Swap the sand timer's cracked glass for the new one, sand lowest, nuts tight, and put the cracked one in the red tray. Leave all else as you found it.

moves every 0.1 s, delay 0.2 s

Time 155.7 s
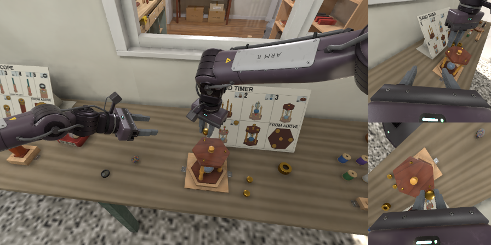C547 R521625349500600500420500561024e566523294 L473616351574553541548500412064e376555266 E506547

hold
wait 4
R501499498
hold
R502499498500499500500
hold
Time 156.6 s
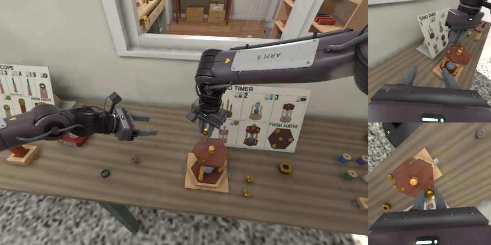C547 R521625349500600500421500561024e566523294 L473616351574553541548500412064e376555266 E506547

R501499499500500500500
R501504499
R501512498
R501516498
R501514499
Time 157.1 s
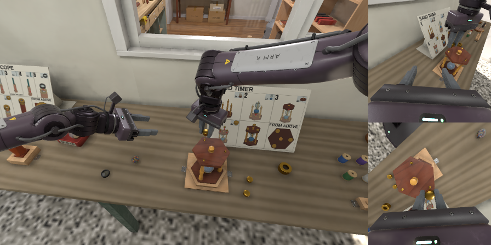C547 R521627349500600500420500560024e566524294 L473616352574553541548500412064e376555266 E506547

R501511499
R500507498
R500504498
hold
hold
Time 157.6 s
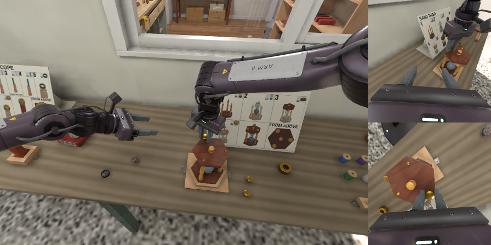C547 R521633348500600500420500560024e565528296 L473616351574553541548500412064e376555266 E506547

hold
R501499499500525500500
R501500499500550500500
R501500499500558500500
R501500499500558500500
R501500499500559500500
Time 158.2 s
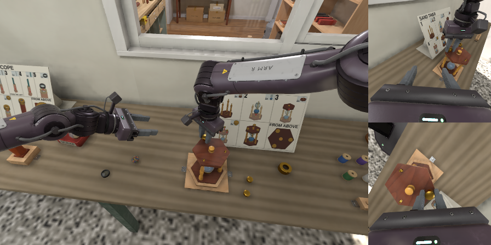C547 R521633349500600500448500585024e567531297 L473616351574553541548500412064e376555266 E506547

R501500499501559500500
R501500499501559500500
R502500499500559501500e501510502
R502500499500558501500e499505501
R501500498501558500500e497502501
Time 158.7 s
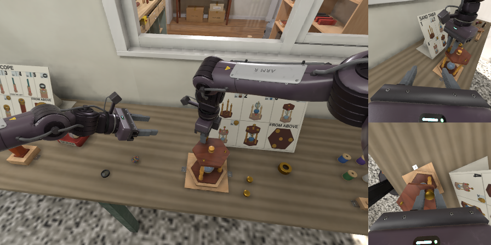C547 R521634349500600500554500584024e571540298 L473616351574553541548500412064e376555266 E506547

R501500498500559500500e497502501
R502500498500559500500e497503501
R502500498500559500500e496501501
R502500498500559500500e497499500
R502500498500559500500e497502501
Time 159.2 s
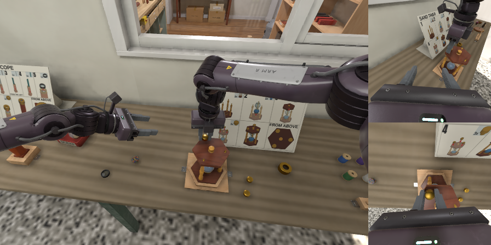C547 R521633349500600500599500488024e571541298 L473616351574553541548500412064e376555266 E506547

R502500498500559500500e498503501
R501500498500559500500e497503501
R501500498500559500500e499502500
R501500498501559500500e498499500
R501500498500559500500e497502501
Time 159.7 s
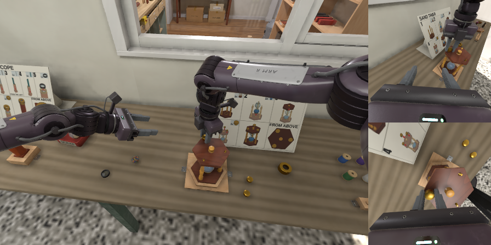C547 R522633349500600500533500405024e571541298 L473616351574553541548500412064e376555266 E506547

R501500498500559500500e498503501
R501500498501559500500e499500500
R501500498500558500500e498500500
R501500498500558500510e497503501
R501500498500559500508
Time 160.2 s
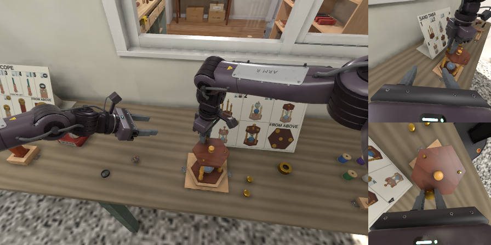C547 R522634349500600500429500430024e572541298 L473616352574553541548500412064e376555266 E506547

R501500498500551500500
R501500499500509500500e496502501
R501500499500465500500
R500499499500445500500
R500499499500441500500e490486499
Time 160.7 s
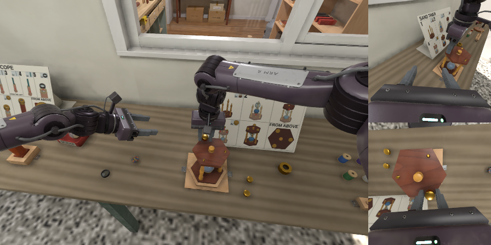C547 R522634349500600500400500502034e572543299 L473616351574553541548500412064e376555266 E506547

R501499499500441500500
R501499498500442500500
R501499498500441500500e490485497
R502499499500441500500
R501499499500441500500
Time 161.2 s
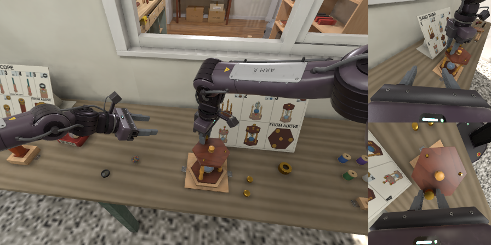C547 R521634349500600500452500412032e569536298 L473616352574553541548500412064e376555266 E506547

R501499499500442500500
R501499498500442500500e494494499
R501499498500441500500e498500500
R501499499500441500500e499503501
R501499499500442500500e498502501
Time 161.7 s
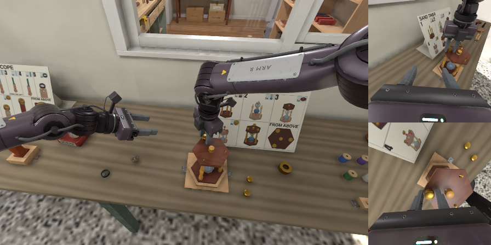C547 R521634349501600500558499419032e565528296 L473616352574553541548500412064e376555266 E506547

R501499499500442501500e498501501
R501500499500441500500e497501500
R501499499501441500500e497500500
R501499498500441500500e497501501
R502499499500441500500e498502501
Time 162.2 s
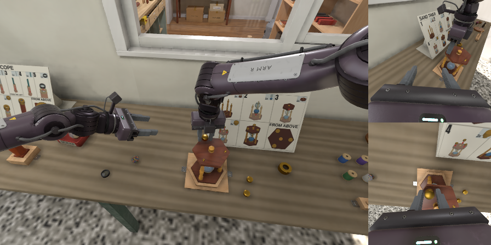C547 R521634349500600500599500517032e565528296 L473616351574553541548500412064e376555266 E506547

R501500499500442500500e497503501
R501500499500442500500e497502501
R501499498500441500500e498502501
R501499498500441500500e498503502
R501499498500441500483
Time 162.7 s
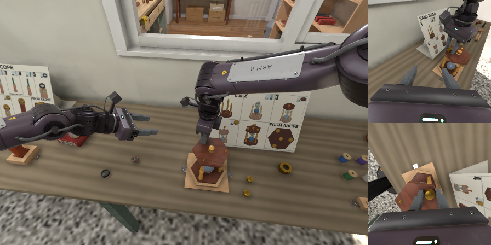C547 R521634349500600500528500596032e565528296 L473616352574553541548500412064e376555266 E506547

R501500499500441500500
R500499498500445500500
R501499498500467500500
R501499499500489500500
hold
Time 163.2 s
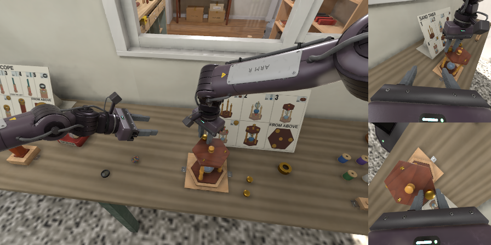C547 R521634349500600500427500568025e561524294 L473616351574553541548500412064e376555266 E506547

hold
hold
hold
R501499498500525500500
R501499499500550500500e515523508
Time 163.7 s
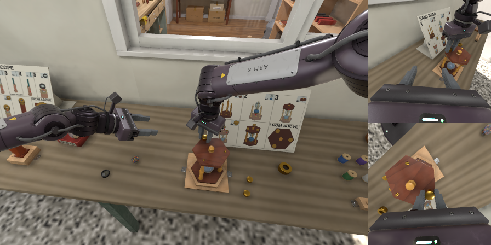C547 R521634349500600500420500560024e561523294 L473616352574553541548500412064e376555266 E506547

R501499499500558500500
R502499498500558500500
R502499498500558500500
R501499498500559500500
R501499498500559500500
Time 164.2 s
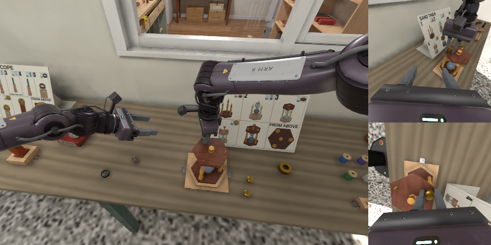C547 R521634349500600500512500599024e568533297 L473616351574553541548500412064e376555266 E506547

R501499498500558500500e502514503
R501499498500559500500
R501499498500559500500e501512502
R501499498501558500500e500506501
R501499498501558500500e497502501
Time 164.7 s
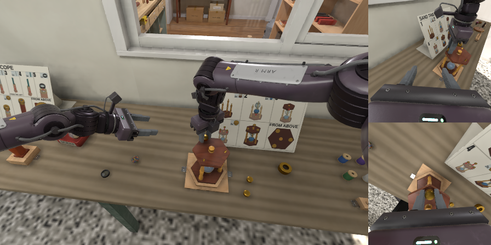C547 R521634349500600500591500542024e571540298 L473616351574553541548500412064e376555266 E506547

R501499498500559500500e498500500
R501500498500559500500e497499500
R501500498500559500500e497502501
R501499498500559500500e497502501
R501499498500559500500e496502501
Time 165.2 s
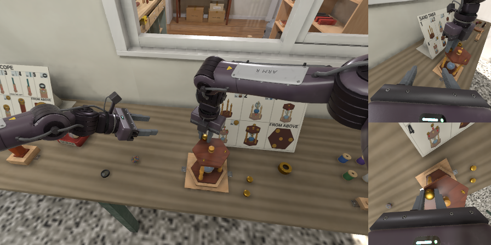C547 R521634349500600500578500437024e571540298 L473616351574553541548500412064e376555266 E506547

R501499498500558500500e496502501
R501499498500558500500e495500501
R501499498500559500500e495499501
R501499498500559500500e497503501
R501499498500559500500e497503501
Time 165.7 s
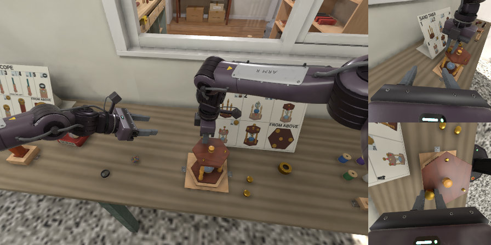C547 R521634349500600500478500403024e571541298 L473616351574553541548500412064e376555266 E506547

R501499498500559500500e496501501
R501499498500559500510e497502501
R501499498500559500508
R501499499500551500500
R501499499500509500500e496501501
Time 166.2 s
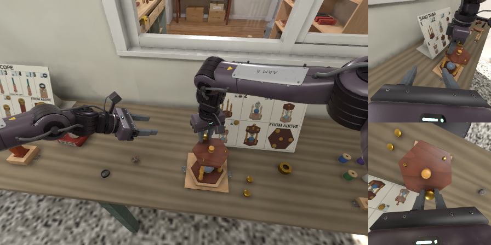C547 R521634349500600500401500489024e572543299 L473616351574553541548500412064e376555266 E506547

R501499498500464500500
R501499498500444500500
R501499498500442500500e491487499
R501499499500441500500
R501499499500441500500
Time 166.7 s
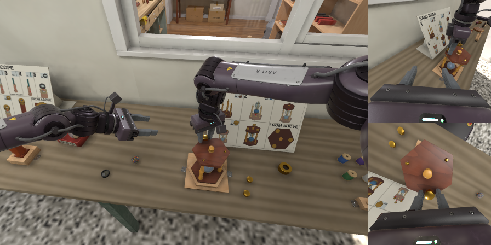C547 R521634349500600500413500451032e572541298 L473616351574553541548500412064e376555266 E506547

R501500498500442500500e489486498
R501499498501442500500
R501499499501441500500
R501499499500441500500
R501499498500441500500e492495499
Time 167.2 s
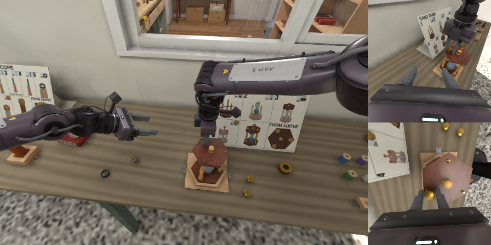C547 R521634349500600500506500400032e567532297 L473616352574553541548500412064e376555266 E506547

R501499498500441500500e496500500
R502499499500442500500e497501501
R501499499500442500500e497501501
R501500499500441500500e497502501
R501500499500441500500e498503501
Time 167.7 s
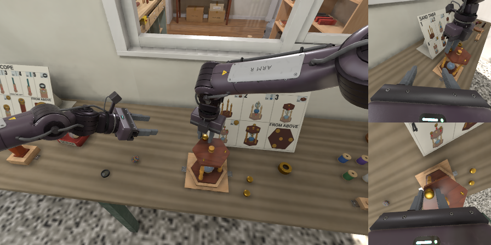C547 R522634349500600500592500462032e565529296 L473616352574553541548500412064e376555266 E506547

R501499499500441500500e498502501
R501499499500441500500e498501500
R501499498500441500500e498501500
R501499498500442500500e498502501
R501499499500442500500e498502501
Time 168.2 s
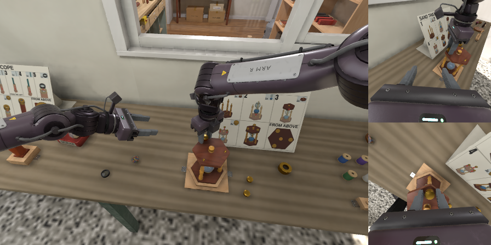C547 R521634349501600500574500567032e565528296 L473616351574553541548500412064e376555266 E506547

R501500499500441500500e498502501
R501500499500441500500e498502501
R501499499500441500483
R501499498500442500500
R500499498500446500500
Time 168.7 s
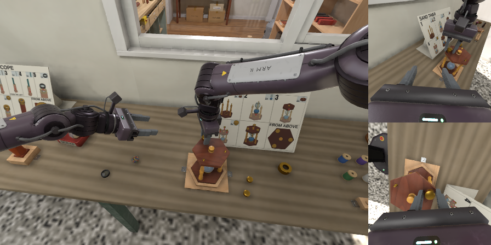C547 R521634349500600500472500596032e565528296 L473616352574553541548500412064e376555266 E506547

R501499498500466500500
R501499498500488500500
hold
hold
hold
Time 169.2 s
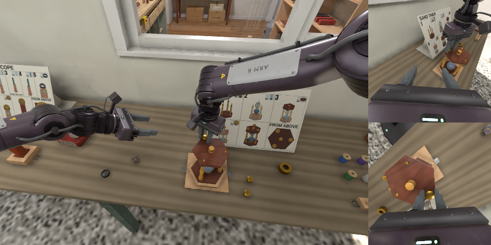C547 R521634349500600501420500560024e561523294 L473616351574553541548500412064e376555266 E506547

hold
R502499499500525500500
R501499499500550500500e514523508
R501499498500558500500
R502499498500558501500
R501499498500558501500
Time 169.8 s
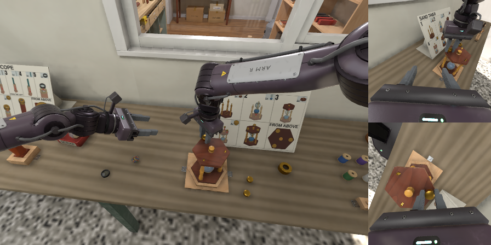C547 R521634349501600500458500591024e564527296 L473616351574553541548500412064e376555266 E506547

R501499498500559501500
R501500498500559500500
R501500498500559500500
R501499498500559500500e503513502
R501499498500558500500
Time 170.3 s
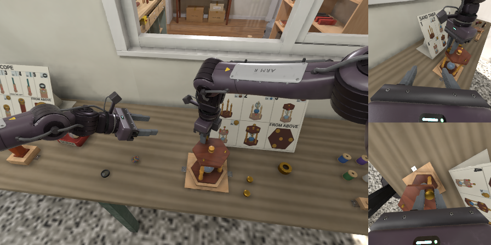C547 R521634349501600500563500578024e570537298 L473616351574553541548500412064e376555266 E506547

R501499498500558500500e499506501
R501499498501559500500e497502501
R501499498501559500500e496500501
R501500499500559500500e496498500
R501500499500558500500e496502501
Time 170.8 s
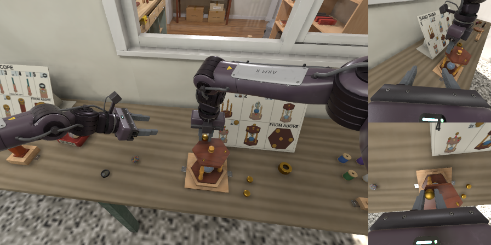C547 R521634349500600500597500477024e572541298 L473616351574553541548500412064e376555266 E506547

R501499498501559500500e498502501
R501499498501559500500e499500500
R501499498500559500500e496502501
R501500499500559500500e496502501
R501499499501558500500e498499500
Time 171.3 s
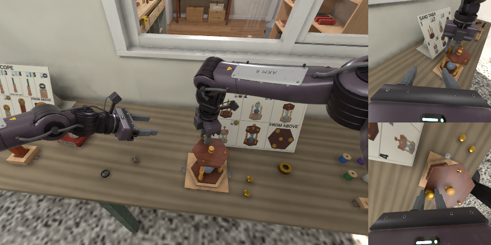C547 R521634349500600500522500402024e571541298 L473616351574553541548500412064e376555266 E506547

R501499498501558500500e498503501
R501499498501559500500e497502501
R501500499500559500500e495500501
R501500499500559500510e497503501
R501499498501559500508
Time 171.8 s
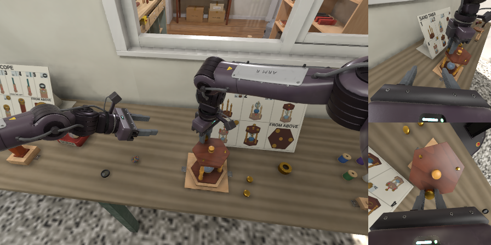C547 R521634349500600500422500438024e572541298 L473616351574553541548500412064e376555266 E506547

R501499498501551500500e499510502
R501499499500509500500
R501500498500464500500 L501499499
R501499498500445500500
R501499499500441500500e490485499
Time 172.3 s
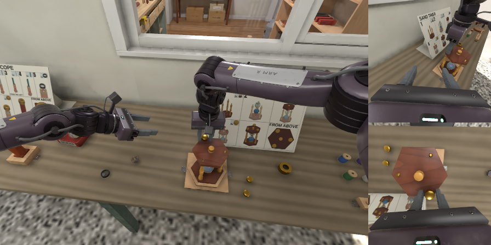C547 R521634349500600500400500493032e572543299 L473616351574553541548500412064e376555266 E506547

R501499499500441500500
R501499498500441500500
R501499498500441500500e489486498
R501499499501442500500
R501499499501442500500
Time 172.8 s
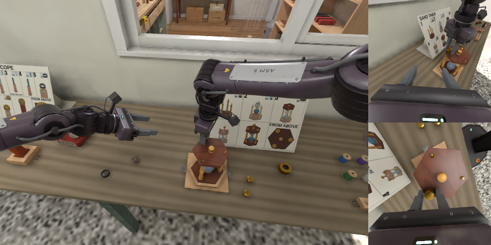C547 R521634349500600500463500407032e569536298 L473616352574553541548500412064e376555266 E506547

R501499499500441500500
R501499498500441500500e492495499
R501499498500441500500e495499500
R502500499500442500500e496501501
R501499499500442500500e497502501
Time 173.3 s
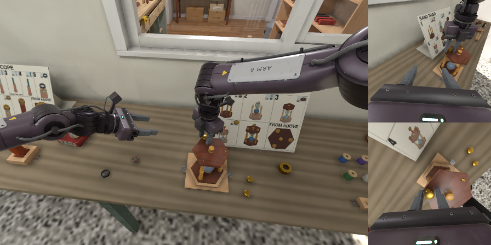C547 R521634349500600500567500426032e565529296 L473616352574553541548500412064e376555266 E506547

R501499499500441500500e498503501
R501499499500441500500e498502501
R501499499500441500500e498502501
R501500498500441500500e498502501
R501500498500441500500e498501500
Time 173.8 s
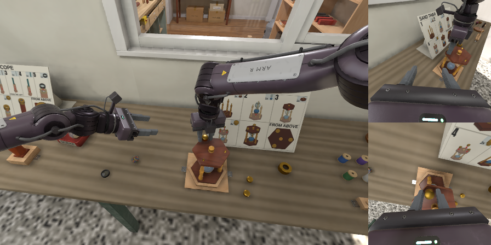C547 R522634349500600500596500528032e565529296 L473616352574553541548500412064e376555266 E506547

R501499499500442500500e498501500
R501499499500442500500e498502501
R501499499500441500500e498502501
R501500499500441500500e498503501
R501499499500441500483
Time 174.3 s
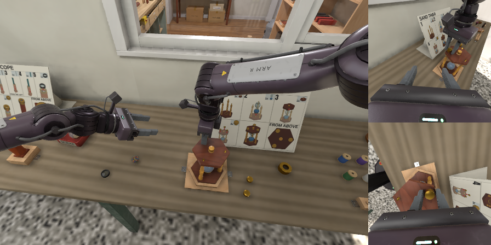C547 R522634349501600500517500599032e565528296 L473616352574553541548500412064e376555266 E506547

R501499498500442500500
R500499498500445500500
R501499498500466500500
R501499498500489500500
hold
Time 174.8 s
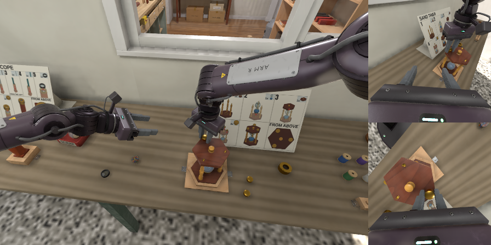C547 R521634349500600501423500563024e561524294 L473616352574553541548500412064e376555266 E506547

R502499498500500500500
hold
hold
R501499498500525500500
R501500498500550500500e514524509
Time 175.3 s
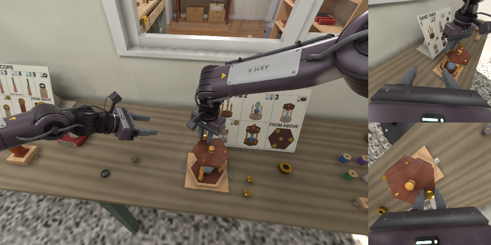C547 R521634349500600501420500560024e561523294 L473616352574553541548500412064e376555266 E506547

R501500498500558501500
R502500499500559501500
R501500499500559500500
R500499498500558500500
R501499498500558501500
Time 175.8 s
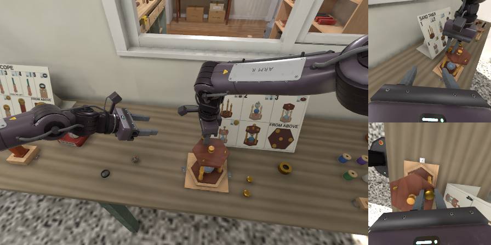C547 R521634349500600500501500600024e567532297 L473616352574553541548500412064e376555266 E506547

R501499498500559501500e503514503
R501499499500559500500
R500499498500559500500
R501499498501559500500e501507501
R501499499501558500500e498500500
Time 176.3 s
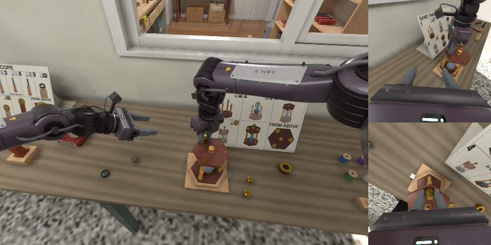C547 R521634349500600500590500543024e571540298 L473616351574553541548500412064e376555266 E506547

R501499498500558500500e497498500
R501499498500559500500e495499501
R501499498500559500500e496501501
R501499499500559500500e498501500
R501499498501559500500e497503501
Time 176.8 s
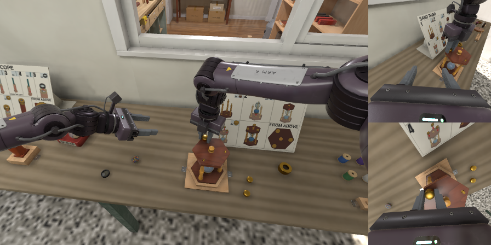C547 R521634349500600500578500437024e571541298 L473616351574553541548500412064e376555266 E506547

R501499498501559500500e498503501
R501500499500559500500e498500500
R501500499500559500500e497499500
R501499498501558500500e498503501
R501499498501558500500e498503501
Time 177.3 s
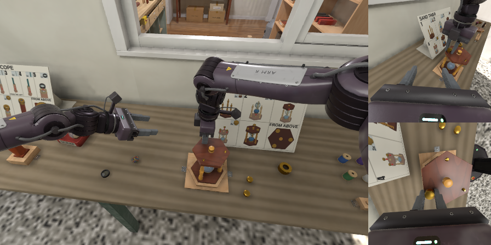C547 R521634349500600500477500403024e571541298 L473616352574553541548500412064e376555266 E506547

R502500498500559500500e496501501
R501500498500559500510e496502501
R501500498501559500507
R501500498501551500500
R502500498500509500500e497502501
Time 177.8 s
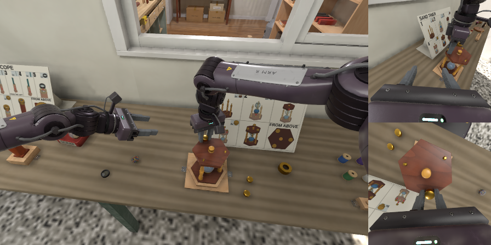C547 R521634349500600500402500478024e571541298 L473616351574553541548500412064e376555266 E506547

R501499498500465500500
R500498499500445500500
R500499499500441500500e490486499
R501499499500441500500
R502499498500441500500
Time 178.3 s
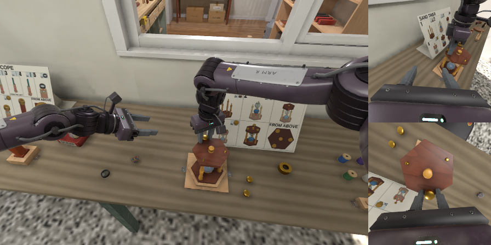C547 R521635349500600500413500451031e572541299 L473616352574553541548500412064e376555266 E506547

R501499498500441500500e489486498
R501499499501441500500
R501499499501441500500
R501499498500442500500
R501499498500442500500e492494499
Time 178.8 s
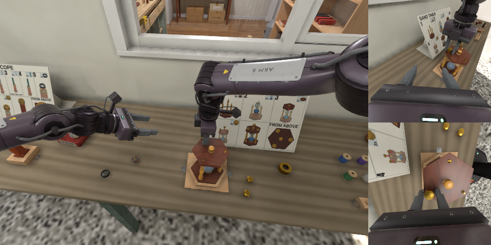C547 R521634349500600500507500400031e567532297 L473616352574553541548500412064e376555266 E506547

R501499499500441500500e494498500
R501500499500441500500e496501501
R501499499501442500500e498502501
R501499499501442500500e498503501
R501499499500441500500e498503501
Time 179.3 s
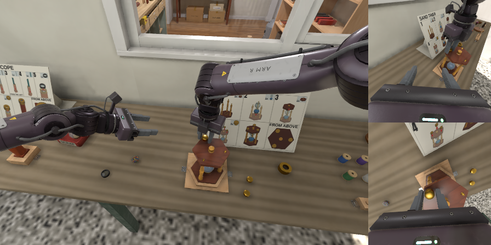C547 R521635349500600500593500462031e565529296 L473616352574553541548500412064e376555266 E506547

R501499499500441500500e497502501
R501500498500441500500e497502501
R501500498500442500500e497502501
R501499499500442500500e497502501
R501499499500441500500e498502501
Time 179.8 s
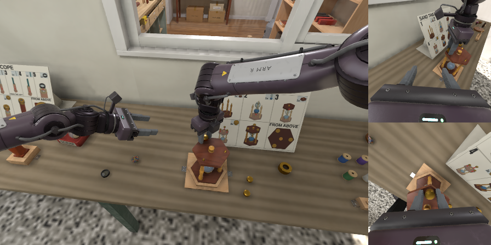C547 R521634349500600500574500567031e565528296 L473616352574553541548500412064e376555266 E506547

R501499499500441500500e498502501
R502499498500441500500e498502501
R501499498500441500483e495499500
R501499499500441500500
R501500499500446500500
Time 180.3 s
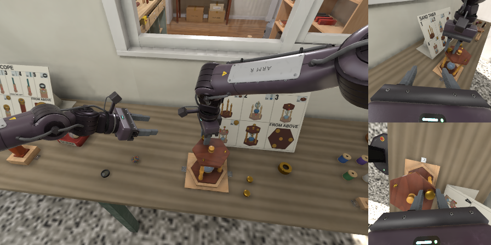C547 R521634349500600500472500596031e565528296 L473616352574553541548500412064e376555266 E506547

R501500498500467500500
R501499498500488500500
hold
hold
hold
